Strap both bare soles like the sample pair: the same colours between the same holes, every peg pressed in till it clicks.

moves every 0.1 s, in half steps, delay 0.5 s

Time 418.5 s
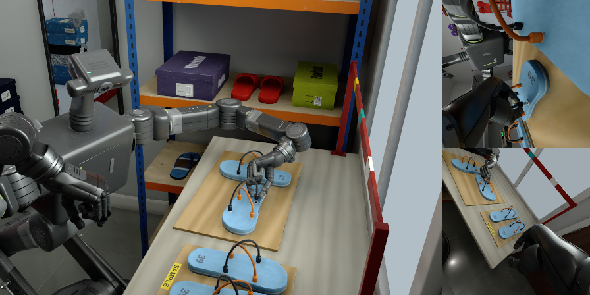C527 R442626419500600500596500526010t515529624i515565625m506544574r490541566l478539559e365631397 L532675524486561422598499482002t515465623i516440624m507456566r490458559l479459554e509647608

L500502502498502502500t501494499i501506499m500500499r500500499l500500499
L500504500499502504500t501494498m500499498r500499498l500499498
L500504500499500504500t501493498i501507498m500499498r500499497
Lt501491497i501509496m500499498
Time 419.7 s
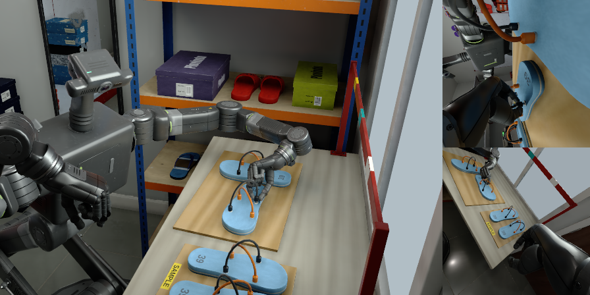C527 R442626419500600500597500526010t515529624i515565625m506544574r490541566l478539559e365631397 L532677524484560422598502481001t515464623i516441624m507455563r490457556l478458551e509648607

L500502500502500502500
L500504500502500502500
hold
hold
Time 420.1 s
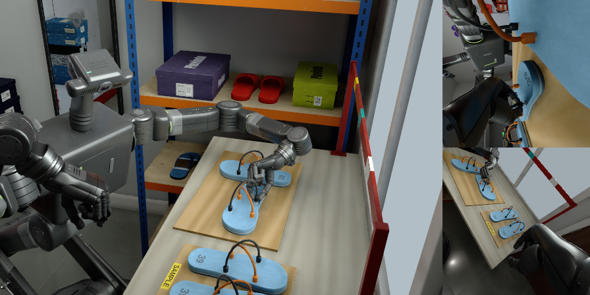C527 R442626419500600500597500526010t515529624i515565625m506544574r490541566l478539559e365631397 L532677524484560422598502482000t515463623i516441625m507455563r490457556l478458551e509648607

hold
hold
hold
L500504500
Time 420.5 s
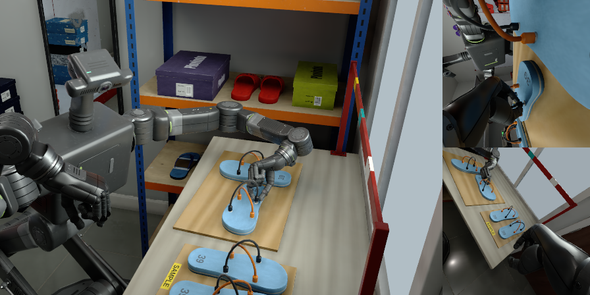C527 R442626419500600500597500526010t515529624i515565625m506544574r490541566l478539559e365631397 L532678524483561422598503482000t515463623i516441624m507455563r490457556l478458551e510648607

L500504500500500498500
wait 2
L500500500t503487496i502515495
L500498500500500498500t502491497i502510496
Lt501497499i501504499
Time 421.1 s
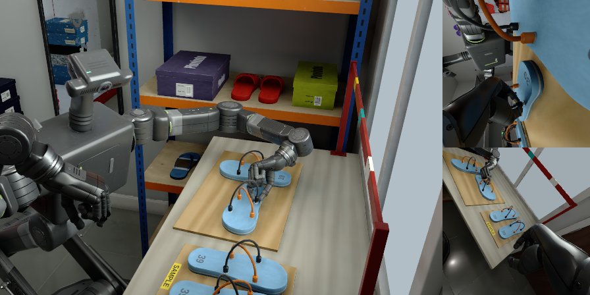C527 R442626419500600500597500526010t515529624i515565625m506544574r490541566l478539559e365631397 L532678524483561422598504481000t515463623i516441624m507455563r490457556l478458551e510648606

Lt500501500i500500499
L498498502i500499500
L498496500t500502500
L496488499500500498500t500501500
L494480497501500496500
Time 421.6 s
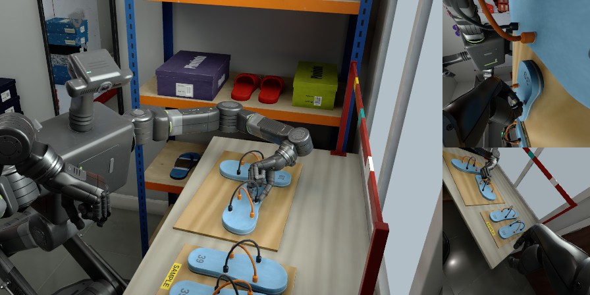C527 R442626419500600500597500526010t515529624i515565625m506544574r490541566l478539559e365631397 L532678524484561422598503481001t515463623i516440625m507455563r490457556l478458551e510648606

L494478497499500496500
L496480498t500501500m500500501r500500501l500500501
L496488499t500503500i500499500m500502504r500501502
Lt500504501m500501504r500502506l501502505
Li499499501m500501507r500501504l501501503
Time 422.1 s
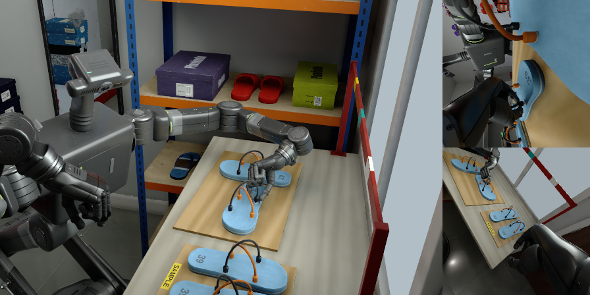C527 R442626419500600500596500526010t515529624i515565625m506544574r490541566l478539559e365631397 L532677524484561423598502482004t515465623i516438625m507455563r490457556l478458551e510648607

Lt500500501i499500501m499500508r500501507l501502506
Lt500496500i500504500
Lt500495500i501506500
Lt500495500i501506500m500500501
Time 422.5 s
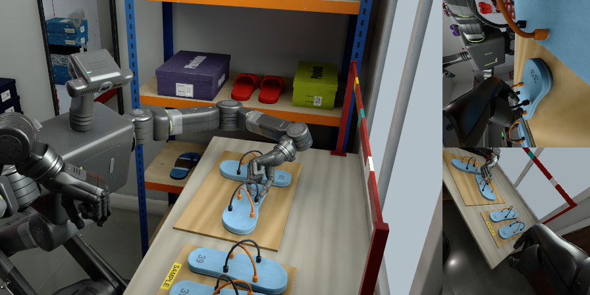C527 R442626419500600500597500526010t515529624i515565625m506544574r490541566l478539559e365631397 L531674523485561422598500481005t515467623i516438625m507456566r490458558l478459552e510647607

Lt500496500i500505500
Lt500496500i500506500
Lt501496500i501506500
Lt500495500i501507499
